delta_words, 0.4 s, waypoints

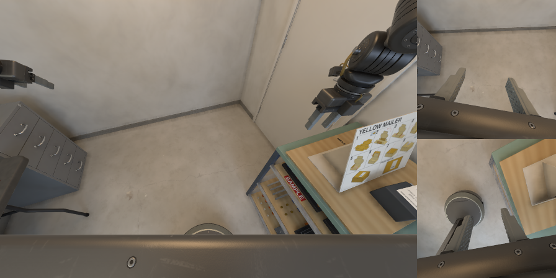R 356 327 315, 0 100 0, 99 0 12, 50. L -606 267 451, -18 78 60, 98 14 11, 71. Base. Head 0 52. Camera 648, 0 79 62, 100 0 0

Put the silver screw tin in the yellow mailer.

R down 1 away 1 L right 0 tipaway 0 B506500474
